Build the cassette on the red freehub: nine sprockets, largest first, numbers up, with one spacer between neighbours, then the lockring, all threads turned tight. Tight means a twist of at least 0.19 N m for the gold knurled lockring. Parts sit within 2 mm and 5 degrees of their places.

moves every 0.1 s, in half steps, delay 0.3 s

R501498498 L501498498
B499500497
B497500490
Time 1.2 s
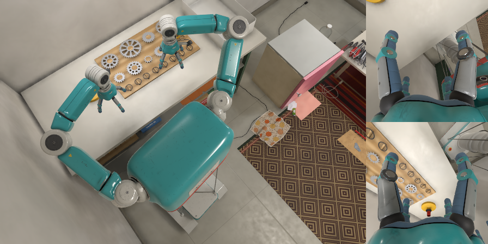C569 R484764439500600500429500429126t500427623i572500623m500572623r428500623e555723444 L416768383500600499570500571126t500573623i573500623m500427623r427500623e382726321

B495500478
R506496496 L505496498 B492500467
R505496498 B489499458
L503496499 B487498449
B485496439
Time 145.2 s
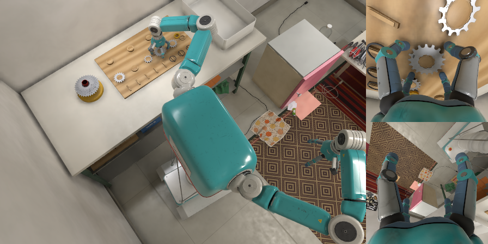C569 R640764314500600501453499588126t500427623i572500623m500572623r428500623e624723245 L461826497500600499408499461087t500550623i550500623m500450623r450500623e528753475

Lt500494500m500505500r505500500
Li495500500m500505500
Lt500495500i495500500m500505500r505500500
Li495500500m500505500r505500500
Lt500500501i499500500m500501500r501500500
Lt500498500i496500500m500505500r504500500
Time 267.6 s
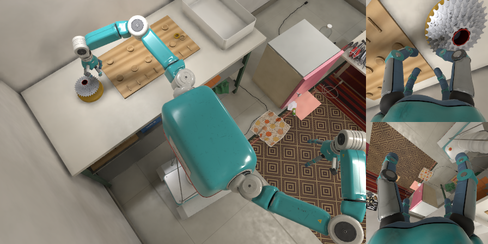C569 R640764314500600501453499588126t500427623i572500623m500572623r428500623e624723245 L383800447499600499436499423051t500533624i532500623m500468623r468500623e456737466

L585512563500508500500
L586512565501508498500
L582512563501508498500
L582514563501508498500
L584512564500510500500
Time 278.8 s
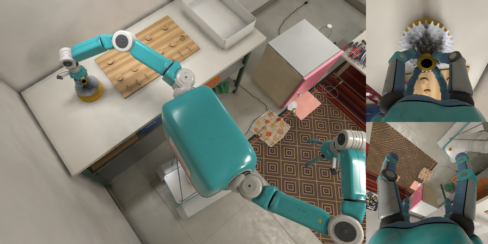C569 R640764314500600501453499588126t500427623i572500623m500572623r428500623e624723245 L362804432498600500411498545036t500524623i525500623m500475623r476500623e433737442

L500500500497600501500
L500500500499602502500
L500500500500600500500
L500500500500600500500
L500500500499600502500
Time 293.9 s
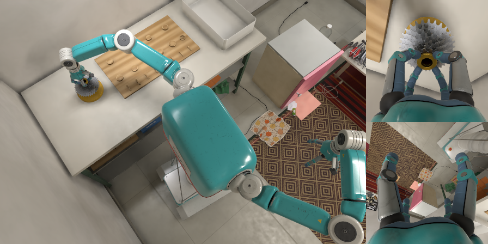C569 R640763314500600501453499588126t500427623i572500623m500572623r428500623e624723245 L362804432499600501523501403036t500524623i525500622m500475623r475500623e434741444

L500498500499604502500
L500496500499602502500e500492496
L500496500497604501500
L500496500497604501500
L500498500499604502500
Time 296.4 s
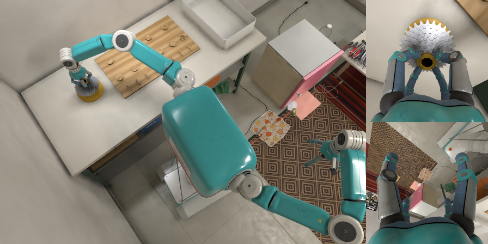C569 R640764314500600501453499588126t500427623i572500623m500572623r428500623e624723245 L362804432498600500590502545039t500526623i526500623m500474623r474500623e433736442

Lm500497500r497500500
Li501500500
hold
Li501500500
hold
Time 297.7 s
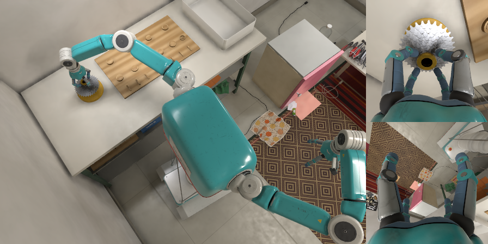C569 R640764314500600501453499588126t500427623i572500623m500572623r428500623e624723245 L362804432499600500548501588049t500531623i531500623m500469623r469500623e433738442

L500498500501396498500
L500498500501396498500
L500498500500396500500
L500498500500398500500
L498498499503398499500
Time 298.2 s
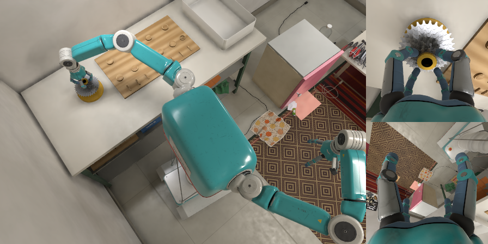C569 R640763314500600501453499588126t500427623i572500623m500572623r428500623e624723245 L362804432499600500454499589049t500531623i531500623m500469623r469500623e433739443

L498498499503398499500
L500498500501396498500
L500498500500396500500
L500498500500398500500
L500498500501396498500
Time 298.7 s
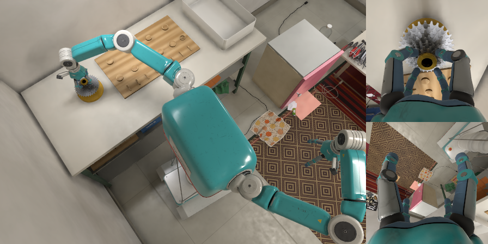C569 R640764314500600501453499588126t500427623i572500623m500572623r428500623e624723245 L362804432498600501401498511049t500531623i531500623m500469623r469500623e433740444

L500498500501396498500e499496497
L498498499501396498500
L498498499500398500500
L500500500502398501500
L500498500503396499500
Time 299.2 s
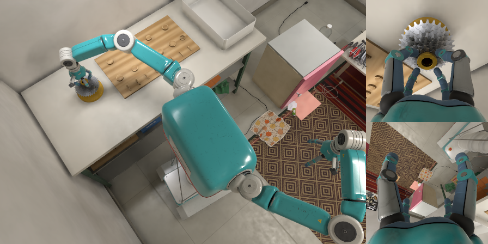C569 R640763314500600501453499588126t500427623i572500623m500572623r428500623e624723245 L362804432499600500443499418049t500531623i531500623m500469623r469500623e433740444

L500498500501396498500
L500498500501398498500
L500498500501396498500
L500498500501396498500
L500498500500398500500
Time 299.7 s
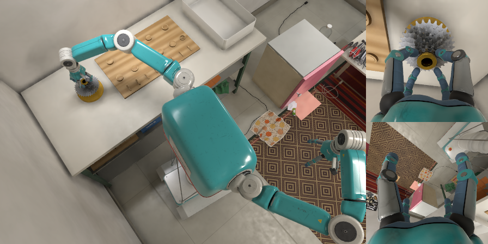C569 R640764314500600501453499588126t500427623i572500623m500572623r428500623e624723245 L362805432498600500527500404049t500531623i531500623m500469623r469500623e434741444

L500498500502398501500t500495499i497500500m500503500r504500500
L500498500502398501500t500495499i496500500m500504500
L500498500501404498500t500495500m500504500r504500500
L500498500501440498500t500496500i496500500m500504500r504500500
Li496500500m500504500r504500500
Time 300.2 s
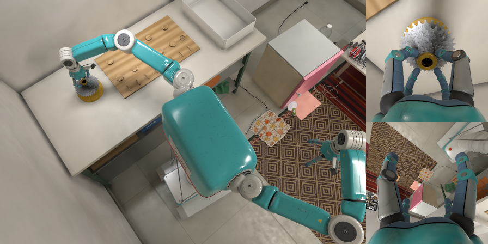C569 R640764314500600501453499588126t500427623i572500623m500572623r428500623e624723245 L362804432498600500595502468045t500529623i530500623m500470623r471500623e434741445

Lt500501500
L498498499500500500500t500497499i497500499m500504499r504500499
Lt500494498i493500497m500508497r508500497
Lm500507497
L500498500500508500500t500496499i496500499m500504499r504500499
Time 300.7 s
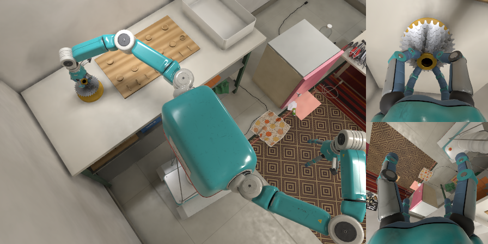C569 R640764314500600501453499588126t500427623i572500623m500572623r428500623e624723245 L362804432498600500600502504038t500526623i526500623m500474623r474500623e434742445

L500498500500544500500i496500499m500504499r505500498
L500498500499582502500
L500498500499598502500m500505498
L500498500499602502500
L500498500498604499500
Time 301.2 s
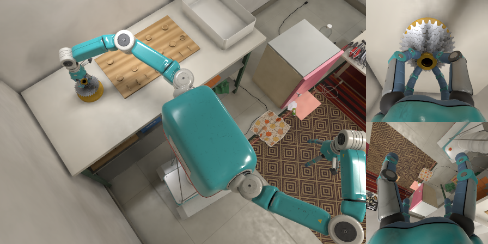C569 R640764314500600501453499588126t500427623i572500623m500572623r428500623e624723245 L362804432498600500596502472037t500525623i525500623m500475623r475500623e434742445

L500498500497604501500
L500498500499604502500
L500498500500602500500t500496498i495500498m500506498
L500498500500604500500r506501498e499492493
L500498500499604502500t500495498
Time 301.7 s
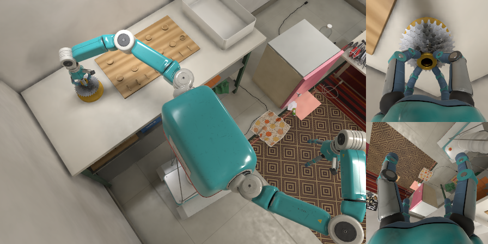C569 R640763314500600501453499588126t500427623i572500623m500572623r428500623e624723245 L362804432498600500540501409037t500525623i525500623m500475623r475500623e434741445

L500498500499604502500
L500498500497604501500
L500498500497604501500
L500498500499602502500
L500498500500602500500
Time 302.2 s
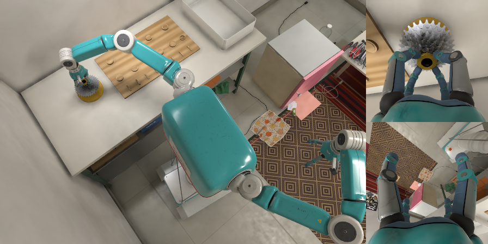C569 R640763314500600501453499588126t500427623i572500623m500572623r428500623e624723245 L362805432498600500446499416037t500525623i525500622m500475622r475500623e434740444

L500498500500604500500
L500498500499604502500t500496499i496501499m500504499r505501498
L500498500499604502500t500497499i497501499r504501499
L500498500499604502500i497501500r504501499
L500498500499602502500i497501499r504501499
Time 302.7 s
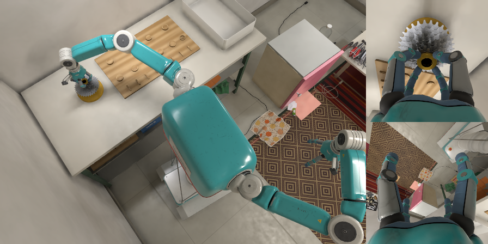C569 R640763314500600501453499588126t500427623i572500623m500572623r428500623e624723245 L362805432499600500400499497037t500525623i525500622m500475622r475500623e434739443

L500498500497602501500
L500498500497604501500
L498498499500604500500e498490490
L498498499500604500500
L498496499500604500500
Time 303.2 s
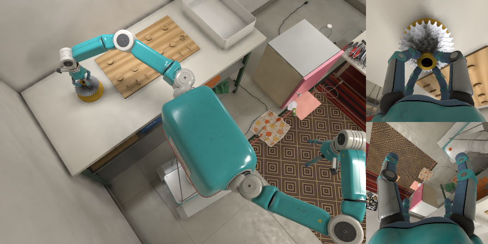C569 R640764314500600501453499588126t500427623i572500623m500572623r428500623e624723245 L362805432498600500442499581037t500525623i526500622m500475623r475500623e434739443

L500498500499604502500i497501499r505501498
L500498500499604502500t500496499i496501499r505501498
L500496500499602502500i496501499m500505498r506501498
L498498499500604500500i495501499m500506498r505501498
L498498499498596499500t500497499i496501499m500504499r504501499
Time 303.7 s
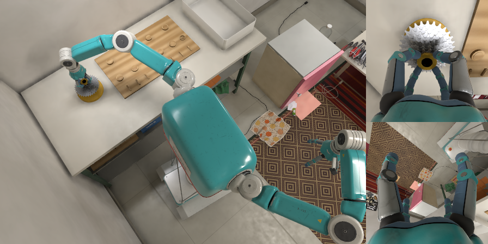C569 R640764314500600501453499588126t500427623i572500623m500572623r428500623e624723245 L362805432498600500535500594037t500525623i525500622m500475623r475500623e433737442

L500498500499560502500t500499500i499500500m500501500r501500500
L500498500500520500500t500501500i501500500m500499500r499500500
L500498500500504500500t500502500i503500500m500498500r498500500
L498498499t500504500i504500500m500497500r497500500
Li504500500m500496500r496500500
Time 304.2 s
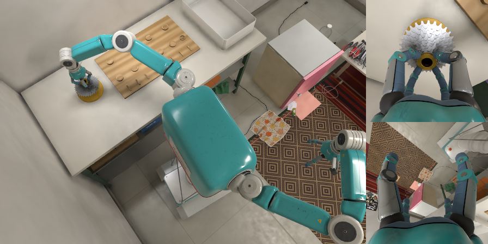C569 R640764314500600501453499588126t500427623i572500623m500572623r428500623e624723245 L362805432498600500589502545038t500525623i526500623m500474623r475500623e433737442

Lt500503500i502500500
Lt500502500i501500500
Lt500502500i501500500r498500500
Lm500499500
hold
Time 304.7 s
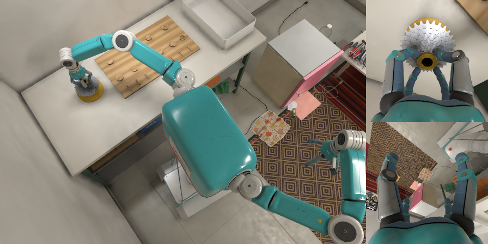C569 R640764314500600501453499588126t500427623i572500623m500572623r428500623e624723245 L362804432498600500590502544047t500530623i530500623m500470623r470500623e433737442

hold
L500498500501458498500
L500498500501414498500
L500498500500398500500
L500498500500400500500
L500498500501398498500
L500498500503398499500
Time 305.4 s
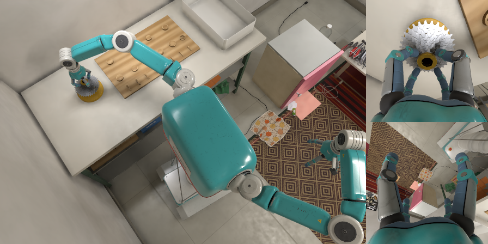C569 R640764314500600501453499588126t500427623i572500623m500572623r428500623e624723245 L362804432498600500557501582049t500531623i531500623m500469623r469500623e433737442

L500498500502398501500
L500498500500400500500
L500498500501400498500
L498498499501398498500
L498500499501398498500
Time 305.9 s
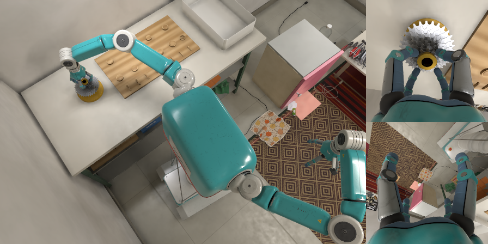C569 R640764314500600501453499588126t500427623i572500623m500572623r428500623e624723245 L362804432498600500466499594049t500531623i531500623m500469623r469500623e434739443

L500498500500398500500
L500498500500400500500
L500498500503400499500
L501498498503398499500
L501498498501398498500e501496498
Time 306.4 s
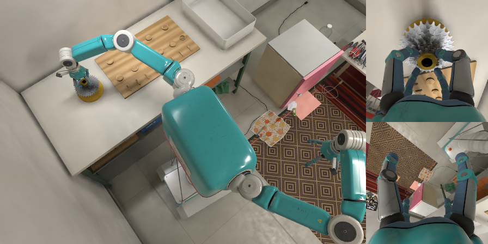C569 R640764314500600501453499588126t500427623i572500623m500572623r428500623e624723245 L362805432498600500403499526049t500531623i531500623m500469623r469500623e434740444

L500498500500398500500
L498498499500398500500
L499500502501398498500
L499498502501398498500
L500498500501398498500
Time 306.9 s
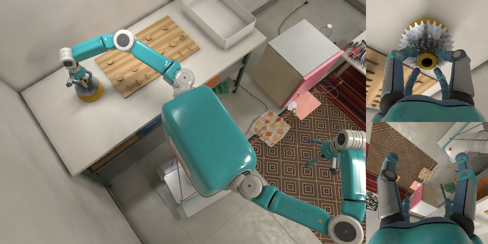C569 R640764314500600501453499588126t500427623i572500623m500572623r428500623e624723245 L362805432498600500424499435049t500531623i531500623m500469623r469500623e434740444

L500498500502398501500t500496500i497500500m500504500r504500500
L499498497502398501500t500495500i496500500r505500500
L500498500501406498500t500495500m500504500
L500498500501442498500t500495500i496500500m500504500r505500500
L500498500500480500500i496500500m500504500r504500500
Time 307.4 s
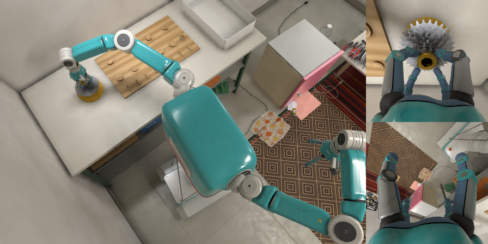C569 R640764314500600501453499588126t500427623i572500623m500572623r428500623e624723245 L362805432498600500510501400044t500528623i529500623m500471623r471500623e434741444

L500498500t500499500i499500500m500502500r502500500
Lt500496498i494500498m500506498r506500498
Lt500495498i493500498m500507497r508500497
Lt500493498i492500498m500509497r509500497
L500498500500506500500m500508498
L500498500500540500500
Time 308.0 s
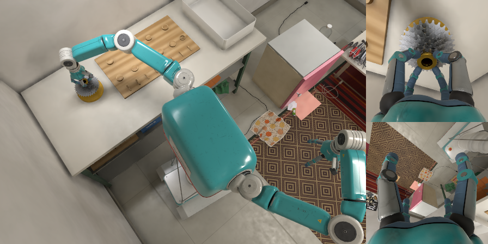C569 R640764314500600501453499588126t500427623i572500623m500572623r428500623e624723245 L362805432498600500535501406036t500525623i525500623m500475623r475500623e434741444

L500498500500578500500
L500498500499594502500
L500498500499596502500
L500498500497596501500
L500498500497598501500
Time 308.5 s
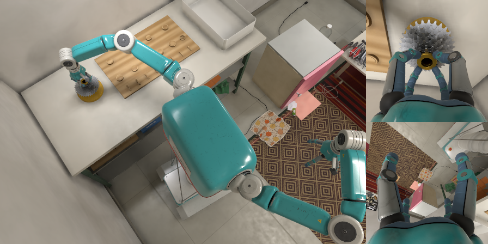C569 R640763314500600501453499588126t500427623i572500623m500572623r428500623e624723245 L362805432498600500488500401036t500524623i525500623m500475623r476500623e434741444

L500498500500596500500
L500498500500596500500
L500498500499596502500
L500498500499596502500e500490496
L500498500497598501500
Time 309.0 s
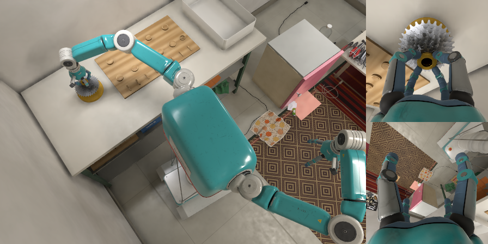C569 R640763314500600501453499588126t500427623i572500623m500572623r428500623e624723245 L362805432499600500414499449036t500524623i525500623m500475623r476500623e433740444

L500498500499598502500
L500498500500598500500t500494498i494500498m500506498r507500498
L500498500500596500500
L500498500499596502500t500495498i495501498m500505498r505501498
L500498500499590502500
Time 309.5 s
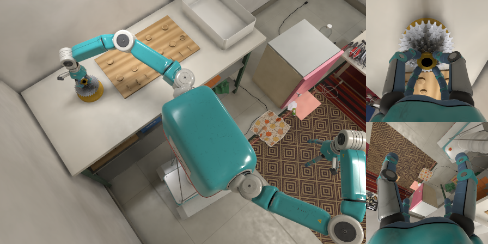C569 R640764314500600501453499588126t500427623i572500623m500572623r428500623e624723245 L362805432498600500407498538036t500524623i525500623m500475623r476500623e433739443

L500498500500556500500i495501498r505501498
L498498499500520500500i495501498
hold
hold
Lt500489496i487501495m500514495r514501495
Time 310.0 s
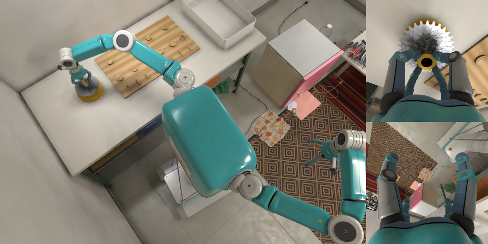C569 R640763314500600501453499588126t500427623i572500623m500572623r428500623e624723245 L362805432499600500446499584036t500524623i525500623m500475623r475500623e433739443

Lt500481491i475501488m500525488r526501488
Lt500475486i467501480m500534479r534501479
L501496498m500534479
L501498498500506500500t500476486
L500504500500518500500
L500504500500524500500
L500504500500526500500
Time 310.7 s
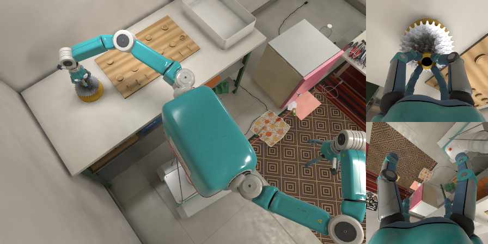C569 R640764314500600501453499588126t500427623i572500623m500572623r428500623e624723245 L362804432498600500447499585027t500519621i521500621m500478622r478500622e434738443

L500504500500528500500
L500504500500528500500
L500504500500528500500
L500504500500526500500
L500504500500526500500
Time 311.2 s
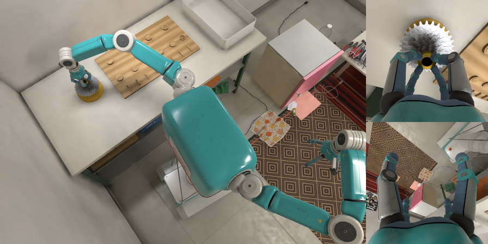C569 R640764314500600501453499588126t500427623i572500623m500572623r428500623e624723245 L362804432498600500469499595027t500519621i521500621m500478622r478500622e433738443

L500504500500528500500
L500504500500528500500
L500504500500526500500
L500504500500526500500
L500504500500528500500
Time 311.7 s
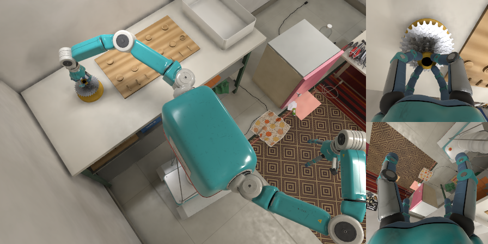C569 R640764314500600501453499588126t500427623i572500623m500572623r428500623e624723245 L362804432498600500494500600027t500519621i521500621m500478622r478500622e433738442

L500504500499528502500
L500504500499528502500
L500504500500524500500
L500504500500518500500
L500504500500512500500
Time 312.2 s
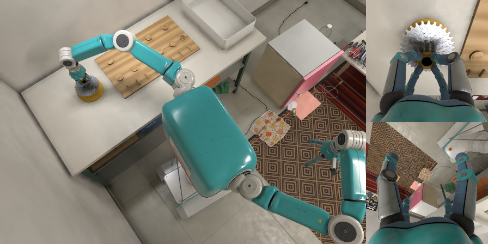C569 R640764314500600501453499588126t500427623i572500623m500572623r428500623e624723245 L362804432498600500519500598027t500518621i521500622m500478622r478500622e434738443

L498498499500496500500
hold
hold
hold
hold
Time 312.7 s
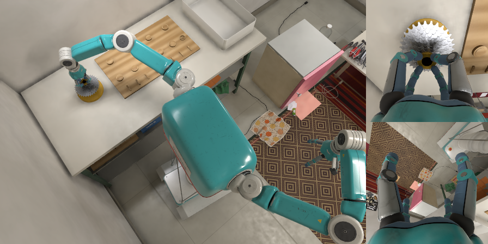C569 R640764314500600501453499588126t500427623i572500623m500572623r428500623e624723245 L362804432499600500523500597027t500519621i521500622m500478622r478500622e433738442

L500502500t500482489i472500482m500529482r530500481
L501504498t500491495i483500491m500518491r519500491
Lt500505500i501500499m500500499r500500499
Lt500512502i510500501m500491501r491500501
Lt500514503i512500502m500489502r489500502
Lt500514503i512500502m500489502r488500502
L499502502i505500501m500495501r494500501
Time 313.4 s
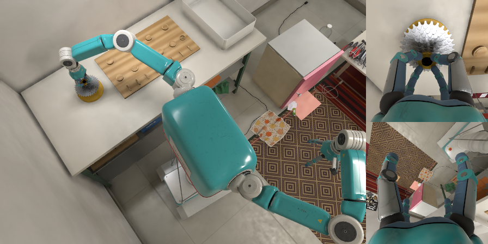C569 R640764314500600501453499588126t500427623i572500623m500572623r428500623e624723245 L362804432498600500523500597028t500520621i521500621m500479621r478500621e433738443

L499498502500490500500t500501500i501500500m500499500r499500500
L500498500501456498500t500498500i499500500
L500498500501426498500
L500498500500416500500t500498500r501500500
L500498500500414500500t500494500i495500500m500505500r505500500
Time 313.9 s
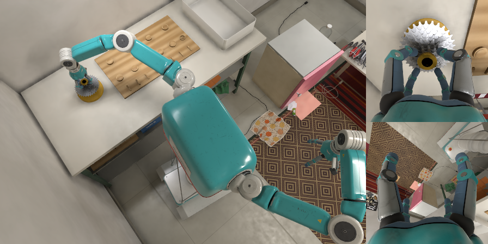C569 R640764314500600501453499588126t500427623i572500623m500572623r428500623e624723245 L362805432498600500516500599052t500534623i532500623m500468623r468500623e433738442

L500498500500412500500r505500500
L500498500503422499500t500494500i495500500m500505500r505500500
L500498500503458499500t500496500i495500500m500505500r505500500
L498498499500486500500t500497499i497500499m500503499r503500499
Lt500494498i493500498m500507498r507500498
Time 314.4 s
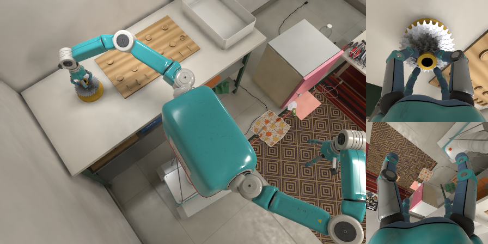C569 R640764314500600501453499588126t500427623i572500623m500572623r428500623e624723245 L362805432498600500440499580042t500527623i528500623m500472623r472500623e434739443

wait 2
L501498498t500493497i491500497m500510496r509500497
Lt500487495i483500493m500518492r517500493
Lt500481491i475500487m500526487r525500487
hold
L500498500500504500500t500480490i474500486m500527486r527500486
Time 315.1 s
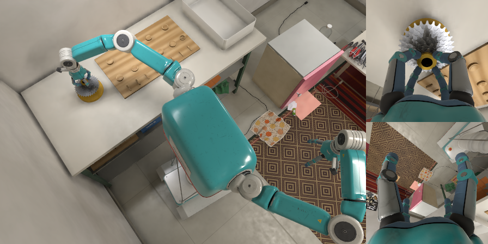C569 R640763314500600501453499588126t500427623i572500623m500572623r428500623e624723245 L362805432498600500431499572035t500524623i524500623m500476622r476500623e434739443

L500504500500514500500t500485493i477500488m500523488r523500488
L500504500500522500500t500485492i476500487m500524487r524500487
L498500499500494500500t500484491i475500486m500525486r526500486
Lt500483490i474500485m500526485r527500485
Lt500482490i473500484m500527484r528500484
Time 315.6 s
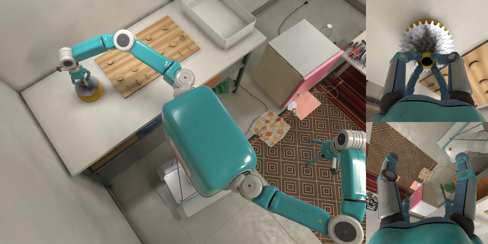C569 R640764314500600501453499588126t500427623i572500623m500572623r428500623e624723245 L362804432498600500437498578027t500519621i521500621m500479622r478500622e434739443

Lt500482489i472500483m500528483r529500483
L498500499500498500500t500481489i471500482m500529482r530500482
L500502500t500483490i474500484m500526484r527500484
L500504500t500494497i487500494m500513494r514500494
L500506500t500507501i504500500m500496500r497500500
Lt500512502i510500502m500490502r490500502
Lt500514502i512500502m500488502r489500502
L499506502t500514502i511500502m500489502r488500502
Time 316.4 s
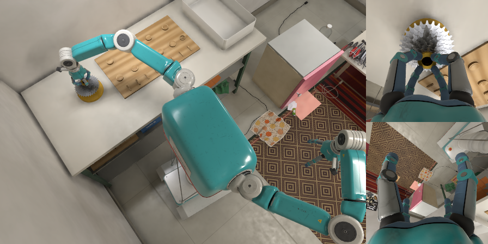C569 R640764314500600501453499588126t500427623i572500623m500572623r428500623e624723245 L362804432498600500432498573027t500519621i521500621m500479621r478500622e434739443

Lt500506501i504500501m500496501r495500501
Lt500500501r499500500
Lt500497500i499500500m500501500r501500500
hold
L500496500r501500500
